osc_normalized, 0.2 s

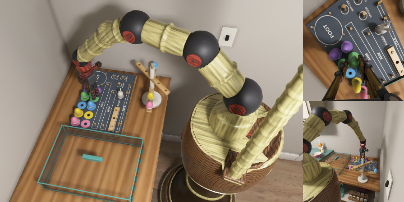R 734 -81 76, 0 0 -100, -95 32 0, 34. Base. Camera 147 593 1236, 19 -53 -83, -93 -35 1

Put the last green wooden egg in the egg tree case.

[-0.004, 0.003, -0.041, 0.003, -0.012, 0.000, 0.64, 0.000, 0.000, 0.000]
